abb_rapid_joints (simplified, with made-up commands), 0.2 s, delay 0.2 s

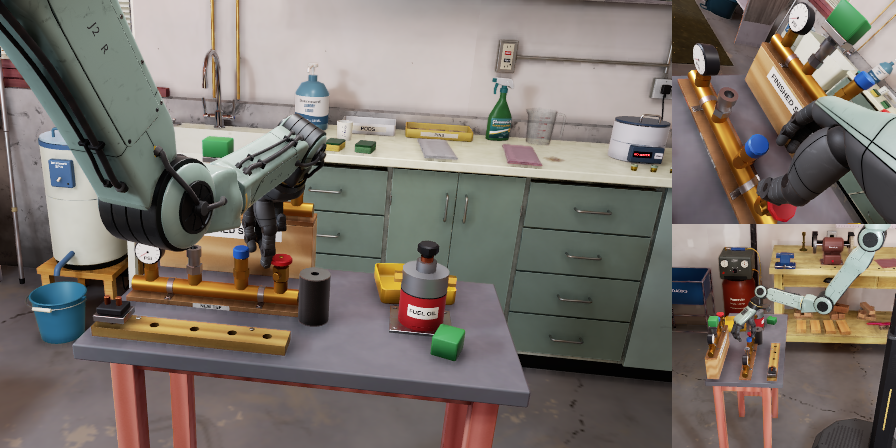R joints 0 23 74 27 -73 -50, 681 102 105, -1 -1 -100, 67 74 -1, 56, tips 28 15 149, 31 90 149, 8 90 150, -13 49 80. Torso joints 835. Base. Camera -210 -403 530, 87 35 -34, 39 -92 5
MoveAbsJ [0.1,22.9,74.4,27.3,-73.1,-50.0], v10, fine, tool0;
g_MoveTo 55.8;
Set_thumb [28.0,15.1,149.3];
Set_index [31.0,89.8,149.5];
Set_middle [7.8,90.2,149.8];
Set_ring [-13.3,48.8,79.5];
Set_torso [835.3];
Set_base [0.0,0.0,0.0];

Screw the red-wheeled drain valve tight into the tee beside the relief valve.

MoveAbsJ [2.7,26.6,68.6,28.9,-72.2,-53.9], v150, fine, tool0;
g_MoveTo 44.4;
Set_thumb [17.6,26.9,147.8];
Set_index [31.0,89.9,149.4];
Set_middle [7.8,90.3,149.8];
Set_ring [-13.4,48.9,79.3];
